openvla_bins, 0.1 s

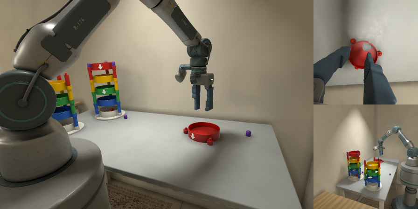R 186 10 774, 5 96 27, -69 -16 71, 42. Base. Camera 397, -6 -96 -28

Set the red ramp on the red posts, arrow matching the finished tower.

143 141 127 128 133 129 120 128 128 128
